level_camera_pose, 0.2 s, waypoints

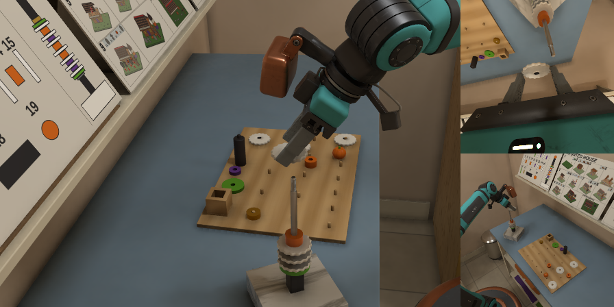R 57 449 748, -56 82 13, -23 0 -97, 54. Camera 1564, -4 52 85, 100 7 0
R514612437444582513477500403054

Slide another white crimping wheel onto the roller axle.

R515613427443582510482500402044
